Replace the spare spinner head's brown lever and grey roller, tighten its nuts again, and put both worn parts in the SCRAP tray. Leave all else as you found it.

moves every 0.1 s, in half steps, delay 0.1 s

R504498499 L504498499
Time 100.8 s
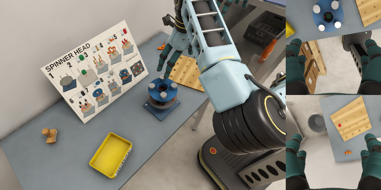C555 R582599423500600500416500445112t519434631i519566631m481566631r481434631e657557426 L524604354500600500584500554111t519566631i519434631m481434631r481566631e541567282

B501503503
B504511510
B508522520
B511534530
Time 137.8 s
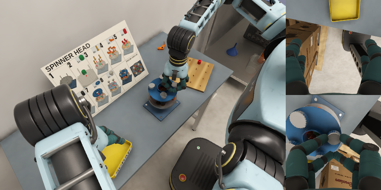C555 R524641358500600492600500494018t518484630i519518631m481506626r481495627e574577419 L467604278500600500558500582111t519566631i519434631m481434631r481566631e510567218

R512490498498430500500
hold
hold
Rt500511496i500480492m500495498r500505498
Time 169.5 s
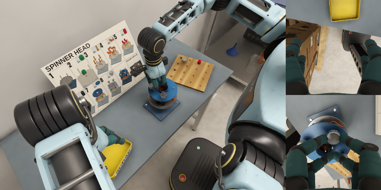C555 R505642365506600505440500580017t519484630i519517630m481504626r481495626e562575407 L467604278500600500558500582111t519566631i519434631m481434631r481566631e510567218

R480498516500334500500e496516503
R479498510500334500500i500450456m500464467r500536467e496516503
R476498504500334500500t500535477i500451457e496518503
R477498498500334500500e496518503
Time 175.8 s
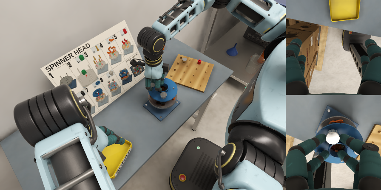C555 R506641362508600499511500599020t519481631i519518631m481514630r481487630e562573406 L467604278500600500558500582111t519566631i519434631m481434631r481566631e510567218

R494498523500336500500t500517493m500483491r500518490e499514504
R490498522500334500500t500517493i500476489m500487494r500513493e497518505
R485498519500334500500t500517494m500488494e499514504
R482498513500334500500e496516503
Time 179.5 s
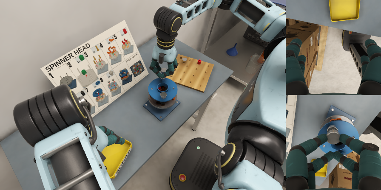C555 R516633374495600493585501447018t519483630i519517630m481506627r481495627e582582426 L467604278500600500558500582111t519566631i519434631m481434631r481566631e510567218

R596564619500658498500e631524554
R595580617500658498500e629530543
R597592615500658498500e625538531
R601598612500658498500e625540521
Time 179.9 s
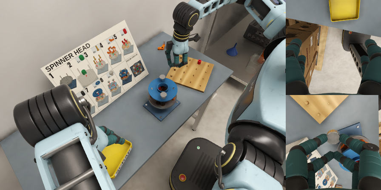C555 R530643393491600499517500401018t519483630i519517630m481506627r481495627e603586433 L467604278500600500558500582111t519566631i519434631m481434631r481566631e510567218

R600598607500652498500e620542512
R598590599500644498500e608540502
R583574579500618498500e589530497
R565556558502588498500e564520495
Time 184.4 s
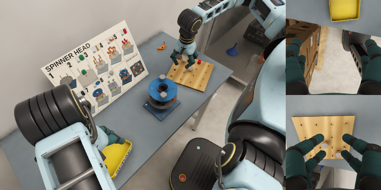C555 R536645396506600507423500564032t519476631i519524631m481524631r481477631e596585432 L467604278500600500558500582111t519566631i519434631m481434631r481566631e510567218

R425440395500658502500e392464450
R423464396500650502500e399470444
R426490403500636502500e409484445
R440516425498604502500e431496455
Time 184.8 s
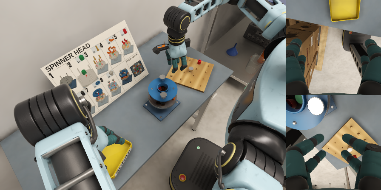C555 R524637380509600501495499600032t519476631i519524631m481524631r481477631e579580424 L467604278500600500558500582111t519566631i519434631m481434631r481566631e510567218

R459532450498572502500
R479534475498540502500
R492528491
hold
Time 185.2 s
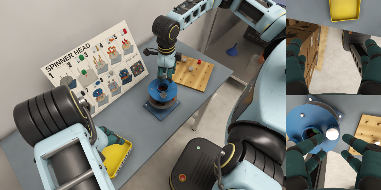C555 R517641372509600497534500594032t519476631i519524631m481524631r481477631e573581420 L467604278500600500558500582111t519566631i519434631m481434631r481566631e510567218

R502508500
hold
hold
hold
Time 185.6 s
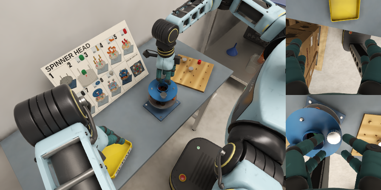C555 R517642371508600497535500594032t519476631i519524631m481524631r481477631e573582420 L467604278500600500558500582111t519566631i519434631m481434631r481566631e510567218

hold
hold
hold
R504500501
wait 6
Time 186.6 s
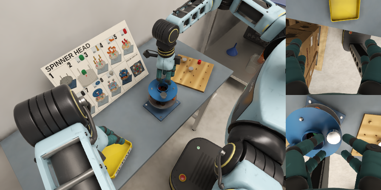C555 R517642372508600497535500594032t519476631i519524631m481524631r481477631e573582420 L467604278500600500558500582111t519566631i519434631m481434631r481566631e510567218

Rt499501500i500499500m500499500
Rt500510500i500490500m500495500r500509500
R502500502500498500500
Rt500505500i500495500m500495500r500504500
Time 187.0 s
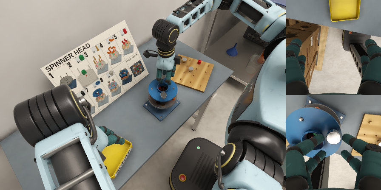C555 R517642372508600497535500594024t518480631i519520631m481522631r481480631e573582420 L467604278500600500558500582111t519566631i519434631m481434631r481566631e510567218

R502498502500496500500t500499500i500501500m500495500r500504500
R502500502500496500500m500495500
R503500504500488500500t500510497i500486495m500488496r500512496
R504500510500448500500t500528486i500460477m500465478r500535478
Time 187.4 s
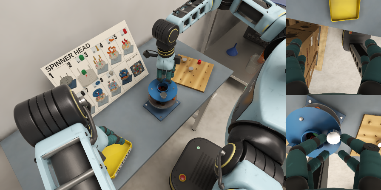C555 R517642372508600497533500594023t519481631i519520631m481516631r481485631e573582420 L467604278500600500558500582111t519566631i519434631m481434631r481566631e510567218

R505498515500400500500t500540473i500447453m500453455r500547455
R502498522500362502500t500541468i500447445m500458454r500541454e500506502
R498498525500344502500t500540470i500447447m500461459r500539458e500506502
R492498524500338500500t500539472i500448449m500461461r500538460e500506502
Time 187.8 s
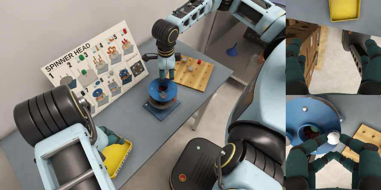C555 R517642374508600501484500599017t519484630i519517631m481505626r481496626e573583420 L467604278500600500558500582111t519566631i519434631m481434631r481566631e510567218

R488498522500334500500i500448448m500461460e498508500
R483498519500334500500e498508500
R480498514500334500500e500502500
R477498508500334500500
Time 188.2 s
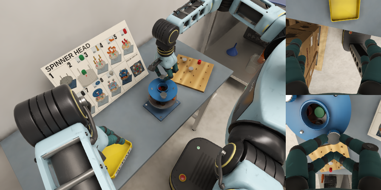C555 R515642377504600507414500550017t519484630i519517631m481505626r481496626e573584420 L467604278500600500558500582111t519566631i519434631m481434631r481566631e510567218

R476498502500334500500
R477498496500334500500
R478498492500334500500e498508500
R481498485500334500500e500508502
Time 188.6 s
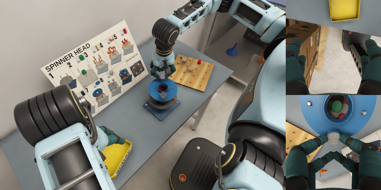C555 R511642378497600508407500465017t519484630i519517631m481505626r481496626e573586421 L467604278500600500558500582111t519566631i519434631m481434631r481566631e510567218

R485498482500334500500e500508502
R490498477500334500500e500512502
R496498476500334500500e498512500
R502498475500334500500e498512500
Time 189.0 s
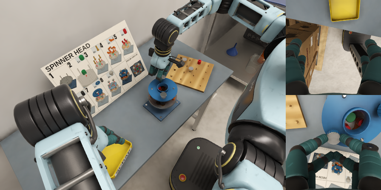C555 R509642375493600503458500409017t519484630i519517631m481505626r481496626e573587421 L467604278500600500558500582111t519566631i519434631m481434631r481566631e510567218

R506498475500334500500e498512500
R512498476500334500500e500512502
R517498479500334502500e498510498
R521498482500334502500e500510500
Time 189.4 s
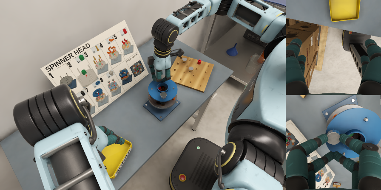C555 R509642371493600496554500416017t519484630i519517631m481505626r481496626e573589421 L467604278500600500558500582111t519566631i519434631m481434631r481566631e510567218

R524498488500334500500e498512498
R527496493500334500500e500512502
R528498497500342500500e500510502
R522498500500384500500
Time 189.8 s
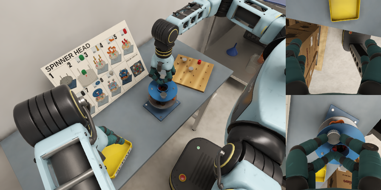C555 R512642369500600492599500489017t519484630i519517631m481505626r481496626e573591421 L467604278500600500558500582111t519566631i519434631m481434631r481566631e510567218

R514498502500432502500
hold
hold
R504498501500498500500
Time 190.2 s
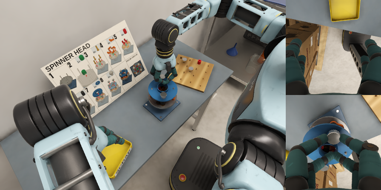C555 R514642369502600492596500528017t519484630i519517631m481505626r481496626e573591421 L467604278500600500558500582111t519566631i519434631m481434631r481566631e510567217

hold
hold
Rt500531482i500454465m500468473r500532473
R502498502500510502500t500512496i500481493m500487493r500513493
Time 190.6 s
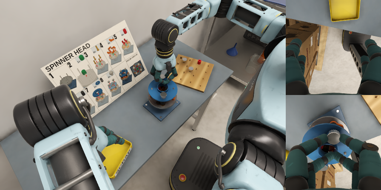C555 R514642369503600492596499529017t519484630i519517631m481505626r481496626e573591421 L467604278500600500558500582111t519566631i519434631m481434631r481566631e510567218

R497496505500552502500t500499500i500501500m500501500r500499500
R492494510500600502500t500497500i500503500m500503500r500497500
R488494512500640500500t500496500i500505500m500504500r500496500e509490507
R489494516500660500500e509488507
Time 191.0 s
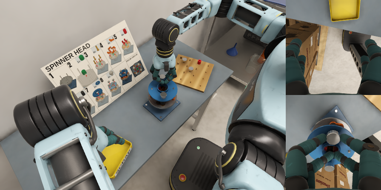C555 R513642370499600492600500490023t519480631i519520631m481508627r481493627e574591421 L467604278500600500558500582111t519566631i519434631m481434631r481566631e510567218

R490496514500666500500i500502500e507482503
R490498512500666500500m500507502r500492502
R492498512500666500500m500509503r500490503
R494498513498666500500m500510504r500489504
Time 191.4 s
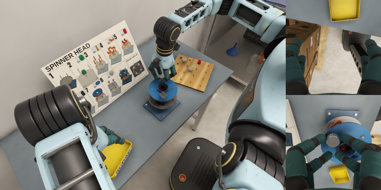C555 R511642372494600495564500423027t519479631i519522631m481512628r481489627e574589422 L467604278500600500558500582111t519566631i519434631m481434631r481566631e510567218

R498498514500668500500t500499501m500508503r500492503
R504500513500668500500r500494502e495484495
R506500513500668500500t500499500m500503501
R508498513500666502500m500502500
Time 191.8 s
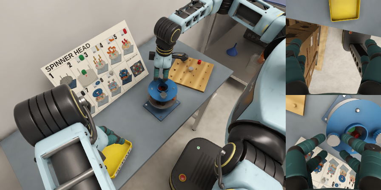C555 R510641374493600502480500402028t519478631i519522631m481521631r481479631e574588421 L467604278500600500558500582111t519566631i519434631m481434631r481566631e510567218

R510498512500666502500
R514498510500666500500e490490492
R516500507500668500500e490490492
R517500503500668500500e490490492
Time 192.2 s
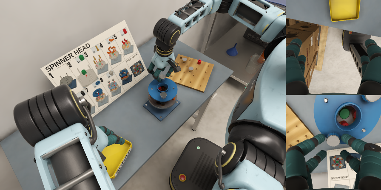C555 R512641376497600508407500464028t519478631i519522631m481522631r481478631e573585420 L467604278500600500558500582111t519566631i519434631m481434631r481566631e510567218

R516500501500668500500e493492493
R516498497500668500500
R515498495500666500500
R515498493500666500500
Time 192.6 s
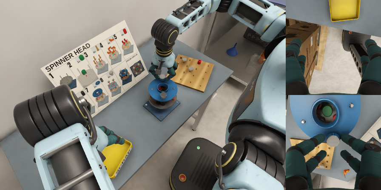C555 R514641376504600507409500540028t519478631i519522631m481522631r481478631e572584420 L467604278500600500558500582111t519566631i519434631m481434631r481566631e510567218

R517502491500666500500e502498502
R518504489500668500500e507494505
R518504485500668500500
R513502482500660500500
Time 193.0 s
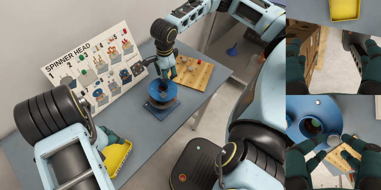C555 R516642374508600501485500599028t519478631i519522631m481522631r481478631e573584420 L467604278500600500558500582111t519566631i519434631m481434631r481566631e510567217

R509500484500618500500
hold
R504500497
hold
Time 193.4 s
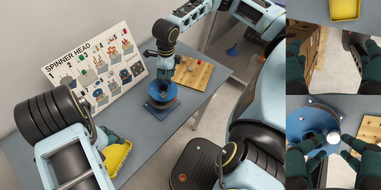C555 R517642372508600497535500594028t519478631i519522631m481522631r481478631e573584420 L467604278500600500558500582111t519566631i519434631m481434631r481566631e510567217

R502500502500502500500
hold
Rt500504500i500495500m500496500r500505500
hold
R504500499500498500500t500504500i500495500m500496500r500505500
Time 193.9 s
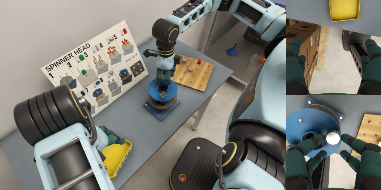C555 R517642372508600497536500593023t519480631i519519631m481520631r481481631e573584420 L467604278500600500558500582111t519566631i519434631m481434631r481566631e510567217

R504500499500496500500t500499500i500496500m500496500r500504500
R504500501500488500500t500508497i500487495m500488496r500512495
R505500507500448500500t500525487i500462477m500464479r500536478
R505498515500400500500t500539474i500449453m500452456r500548455e500500500
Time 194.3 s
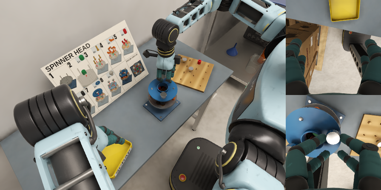C555 R517642372508600498529500596019t519482630i519517631m481508627r481493627e573584420 L467604278500600500558500582111t519566631i519434631m481434631r481566631e510567217

R501498520500362500500t499541469i500448444m500458453r500542453e500502500
R498498523500342500500t499540471i500447444m500460456r500540456
R492498524500336500500m500460456
R489496520500334500500e500502500
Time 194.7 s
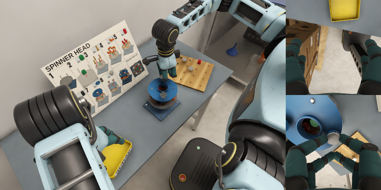C555 R517642375508600504454500589017t518484629i519516630m481505626r481497625e573585420 L467604278500600500558500582111t519566631i519434631m481434631r481566631e510567218

R485498517498334500500t501539471e500500500
R482498513498334500500
R479496508500334500500
R478496502500334500500
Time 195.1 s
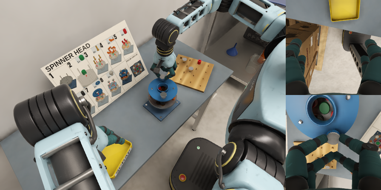C555 R514642378502600508402500521017t519484629i519516630m481505626r481497625e573585421 L467604278500600500558500582111t519566631i519434631m481434631r481566631e510567218

R477496496500332500500e498504498
R480498491500332500500e498502498
R483496485500332500500
R487496482500334500500
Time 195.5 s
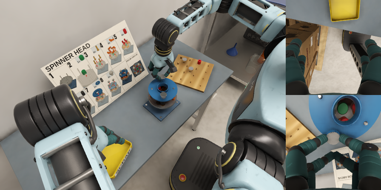C555 R510642377495600507416500446017t519484629i519516630m481505626r481497625e573586421 L467604278500600500558500582111t519566631i519434631m481434631r481566631e510567218

R490496479500334500500
R496496476500334500500e498512500
R502496475500334500500e498506498
R506496477500334500500t499539472i500448443
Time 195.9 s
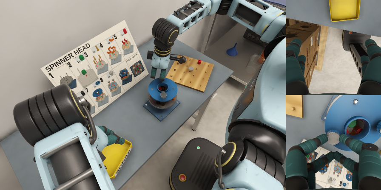C555 R508642373492600500501500400017t519484629i519516630m481505626r481497625e573588421 L467604278500600500558500582111t519566631i519434631m481434631r481566631e510567217

R512496478500332500500
R517496481500332502500
R522496484500332502500e500510502
R524496488500334502500e495506497
